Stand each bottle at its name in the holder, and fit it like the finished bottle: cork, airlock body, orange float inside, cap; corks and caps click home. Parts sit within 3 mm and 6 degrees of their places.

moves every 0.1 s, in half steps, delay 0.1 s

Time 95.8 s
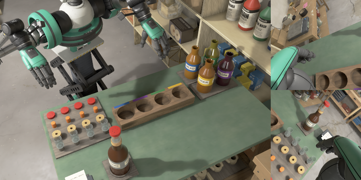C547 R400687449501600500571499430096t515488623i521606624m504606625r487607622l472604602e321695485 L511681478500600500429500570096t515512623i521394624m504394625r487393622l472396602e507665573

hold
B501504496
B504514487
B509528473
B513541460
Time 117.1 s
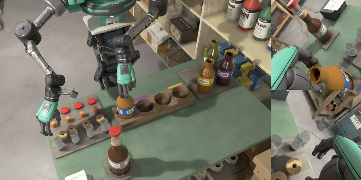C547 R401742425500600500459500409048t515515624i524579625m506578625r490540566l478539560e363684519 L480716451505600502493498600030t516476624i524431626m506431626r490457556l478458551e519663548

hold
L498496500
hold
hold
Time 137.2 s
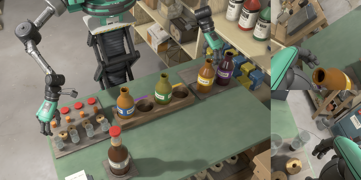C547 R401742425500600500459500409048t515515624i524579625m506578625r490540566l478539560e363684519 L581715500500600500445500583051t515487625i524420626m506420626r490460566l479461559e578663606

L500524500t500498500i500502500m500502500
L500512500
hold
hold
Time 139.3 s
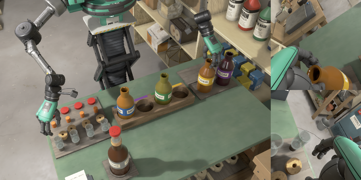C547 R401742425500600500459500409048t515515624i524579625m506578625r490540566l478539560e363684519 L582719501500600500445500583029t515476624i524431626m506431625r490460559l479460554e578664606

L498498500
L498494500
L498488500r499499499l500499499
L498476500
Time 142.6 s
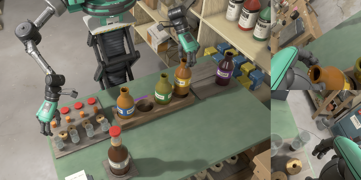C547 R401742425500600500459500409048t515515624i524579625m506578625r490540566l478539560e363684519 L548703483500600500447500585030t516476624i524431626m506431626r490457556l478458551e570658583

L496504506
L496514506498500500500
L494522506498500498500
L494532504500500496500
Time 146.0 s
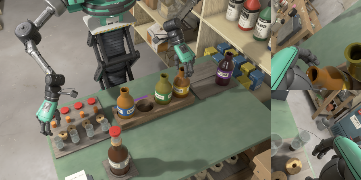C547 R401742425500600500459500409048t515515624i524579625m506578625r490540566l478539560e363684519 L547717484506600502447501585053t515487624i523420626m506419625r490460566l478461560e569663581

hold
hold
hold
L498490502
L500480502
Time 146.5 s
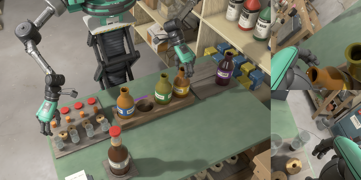C547 R401742425500600500459500409048t515515624i524579625m506578625r490540566l478539560e363684519 L547717483506600502447501585053t515487624i523420626m506419625r490460566l478461560e569663581

L508462504
L519454511
L543452522500500502500
L564460533
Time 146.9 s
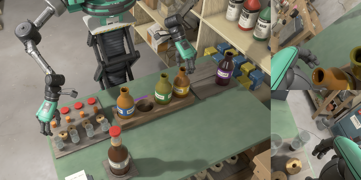C547 R401742425500600500459500409048t515515624i524579625m506578625r490540566l478539560e363684519 L549710485506600502447501585053t515487624i523420626m506419625r490460566l478461560e571660584

L584470542498498504500
L594480547
L600486549500498502500
L600490549500498502500e519490563
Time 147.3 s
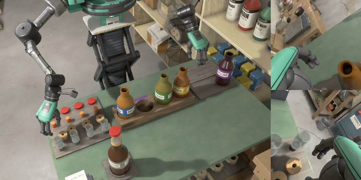C547 R401742425500600500459500409048t515515624i524579625m506578625r490540566l478539560e363684519 L566705493504600501447501585053t515487624i523420626m506419625r490460566l478461560e576659598

L600492547500498502500e515494561
L602492547498498502500
L602496547500498502500
L600500547500498504500
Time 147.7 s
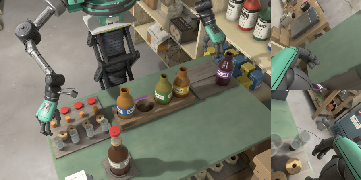C547 R401742425500600500459500409048t515515624i524579625m506578625r490540566l478539560e363683519 L586703502502600501446501584053t515487624i523420626m506419625r490460566l478461560e579659609

L594502545
L584504540498498502500
L563504529
L541502520
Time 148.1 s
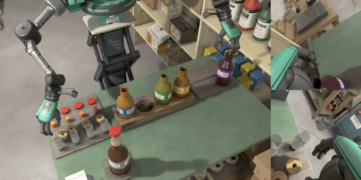C547 R401742425500600500459500409048t515515624i524579625m506578625r490540566l478539560e363683519 L604704511500600500444500583053t515487624i523420626m506419625r490460566l478461560e580660616

L518500509
hold
L500500500500500500500
hold
L500500500
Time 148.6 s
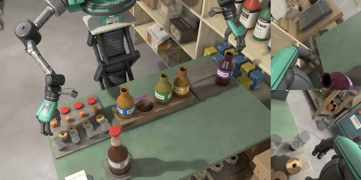C547 R401742425500600500459500409048t515515624i524579625m506578625r490540566l478539560e363683519 L608704512500600500444500583053t515487624i523420626m506419625r490460566l478461560e580660617

L500506500
L500518502
L500532506
L502542506
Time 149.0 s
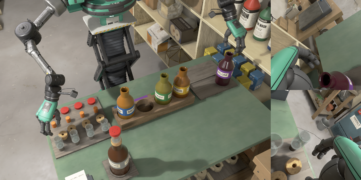C547 R401742425500600500459500409048t515515624i524579625m506578625r490540566l478539560e363683519 L608706513500600500444500583053t515487624i523420626m506419625r490460566l478461560e580660617

L502546504
L502546502
L500540502t500497500i500502500m500501500
L500530500t500487499i500506499m500506499r500500499l500500498
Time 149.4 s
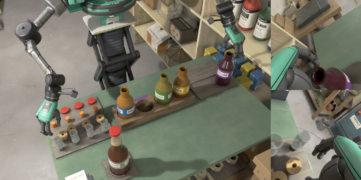C547 R401742425500600500459500409048t515515624i524579625m506578625r490540566l478539560e363683519 L609716513500600500444500583052t515487624i523420626m506419625r490460566l478461560e580663618

L498518500t500495500i500502500m500502500r500501500l501500500
Lt500501500
Li500498500r500500501l500500501
hold
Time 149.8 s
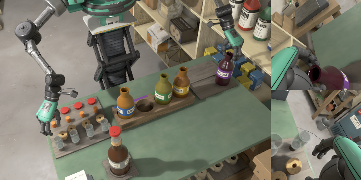C547 R401742425500600500459500409048t515515624i524579625m506578625r490540566l478539560e363683519 L608719513500600500444500583046t515483624i523422626m506422625r490460566l479461559e580664618

Lt500496500i500505500m500505500
hold
Li500505500m500505500
L500500500t500496500i500506500m500505500
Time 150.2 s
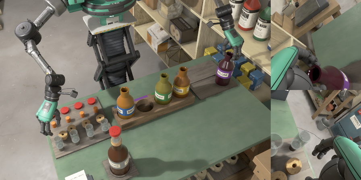C547 R401742425500600500459500409048t515515624i524579625m506578625r490540566l478539560e363683519 L608719513500600500444500583039t515480624i523427626m506426625r490460566l478461560e580664618

Lt500496500i500506500m500505500
Lm500505500
Lt499500500i500502500m500501500
Lt500489497i499506498m500504498r500500498l501500499
Lt502478494i499510497m500509496r500500497l501500497
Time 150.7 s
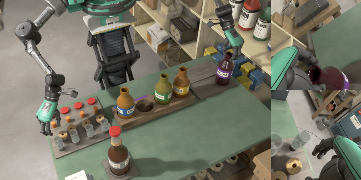C547 R401742425500600500459500409048t515515624i524579625m506578625r490540566l478539560e363683519 L608719513500600500444500583033t515478624i524431626m506430625r490460566l479461560e580664618

Lt503471491i498514496m499512495
Lt503473492r500500497l501500497
Lt502473492i498515496m499513496r500500497l501500497
Lm500513496
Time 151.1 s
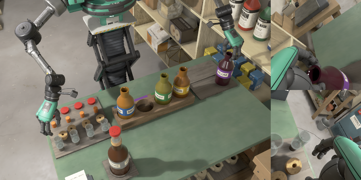C547 R401742425500600500459500409048t515515624i524579625m506578625r490540566l478539560e363683519 L608719513500600500444500583030t515476624i523431625m505431625r490460562l479461556e580664618

Lr500500497l500500498
Ll500500498
Lr500499497
L500498500
L500496500l500499499
L500490500r499499498l500499499
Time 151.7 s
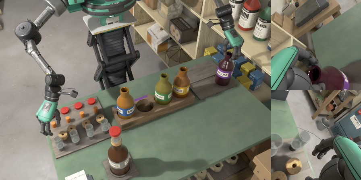C547 R401742425500600500459500409048t515515624i524579625m506578625r490540566l478539560e363683519 L608719513500600500444500583030t515476624i524432625m506431625r491459558l479461553e580664618

L500482500
L500468500
L496454498t503472491r500498499l500499499
L490442491
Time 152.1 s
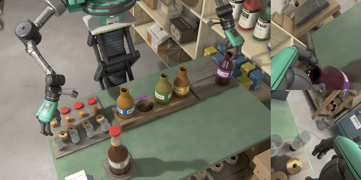C547 R401742425500600500459500409048t515515624i524579625m506578625r490540566l478539560e363684519 L609716513500600500444499583030t515476624i524432626m506431625r490459557l479460552e580663618

L483434485
L473438473500502500500e499484478
L462448460500504500500e498482468
L451468447500504500500e496486454
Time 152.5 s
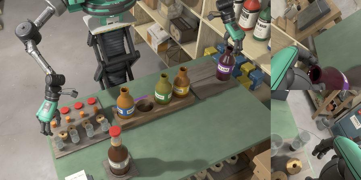C547 R401742425500600500459500409048t515515624i524579625m506578625r490540566l478539560e363684519 L605706509500600500445500583030t515476624i524432626m506431625r490457556l478459551e580660613

L439474435500504500500
L432486426500506500500
L428486420500506500500
L426490418498506500500
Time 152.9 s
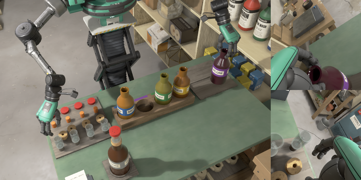C547 R401742425500600500459500409048t515515624i524579625m506578625r490540566l478539560e363684519 L595703498500600500447499585030t515476624i524432626m506431625r490457556l478459551e578659604

L424492418498506500500
L424492420498506500500
L424492420500506500500
L422490422500506500500
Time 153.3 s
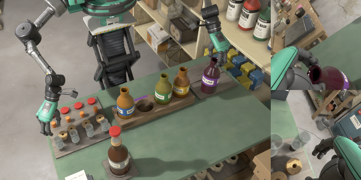C547 R401742425500600500459500409048t515515624i524579625m506578625r490540566l478539560e363684519 L578703479499600500452499587030t515476624i524432626m506431625r490457556l478459551e571659585

L420492426498506500500
L416492431498506498500
L413492437498506498500
L407490443500506500500
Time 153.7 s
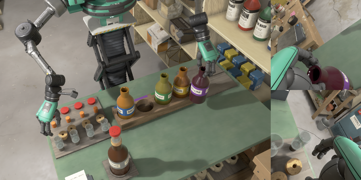C547 R401742424500600500459500409048t515515624i524579625m506578625r490540566l478539560e363684519 L562703465500600500455500589030t515476624i524432626m506431625r490457556l478459551e560658570

L405490449500506500500
L400492455500506500500
L398492461498506500500
L395492470498506500500
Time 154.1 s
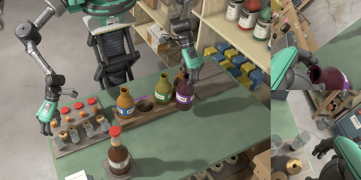C547 R401742424500600500459500409048t515515624i524579625m506578625r490540566l478539560e363684519 L545703455500600501459499591030t515476624i524432626m506431625r490457556l478459551e551658562

L397490483
L398490499500506500500
L401490513500506500500
L408492527500506500500
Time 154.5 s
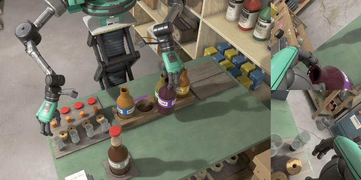C547 R401742424500600500459500409048t515515624i524579625m506578625r490540566l478539560e363684519 L522703451500600500463499593030t515476624i524432626m506431625r490457556l478459551e541657555

L418492536500506500500
L434492541
L448492539500504500500
L466492532
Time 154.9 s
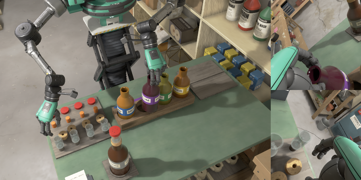C547 R401742424500600500459500409048t515515624i524579625m506578625r490540566l478539560e363684519 L507703458500600500466500594030t515476624i524432626m506431625r490457556l478459551e542656556

L481492523
L491492514
L496492508
hold
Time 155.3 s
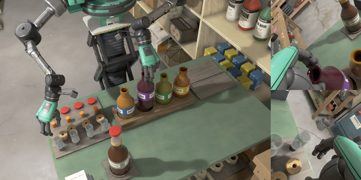C547 R401742425500600500459500409048t515515624i524579625m506578625r490540566l478539560e363684519 L503703462500600500466500594030t515476624i524432626m506431625r490457556l478459551e543656557

hold
hold
hold
L498492504
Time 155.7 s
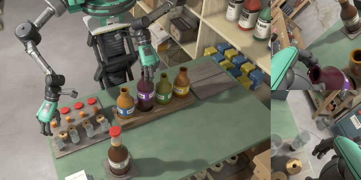C547 R401742424500600500459500409048t515515624i524579625m506578625r490540566l478539560e363684519 L503703462500600500466500594030t515476624i524432626m506431625r490457556l478459551e543656557

L498490504
hold
L500490504
hold
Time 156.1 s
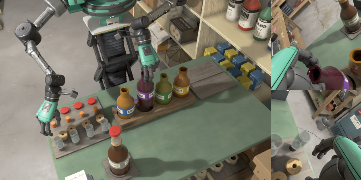C547 R401742425500600500459500409048t515515624i524579625m506578625r490540566l478539560e363684519 L503702462500600500466500594030t515476624i524432626m506431625r490457556l478459551e543655557

hold
hold
hold
L498494502
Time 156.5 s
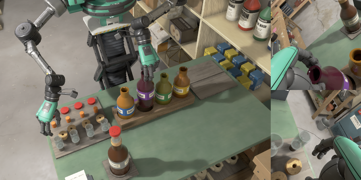C547 R401742425500600500459500409048t515515624i524579625m506578625r490540566l478539560e363684519 L503702462500600500466500594030t515476624i524432626m506431625r490457556l478459551e544655557

L498500502t504473491l500499500
L498506502
L500518502
L498526502500500498500
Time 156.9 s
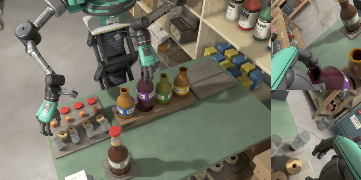C547 R401742425500600500459500409048t515515624i524579625m506578625r490540566l478539560e363684519 L503704462500600500466500594030t516476624i524432626m506431625r490457556l478458551e543656557

L496534502502500496500
L492536500502500492500
L492534500502500492500
L492528500502500492500
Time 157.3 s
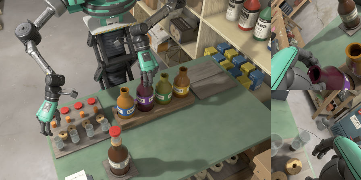C547 R401742425500600500459500409048t515515624i524579625m506578625r490540566l478539560e363684519 L502711462502600501466499594030t516476624i524432626m506431625r490457556l478458551e542659556

L494516500502500494500
L496508500
L498500502
hold
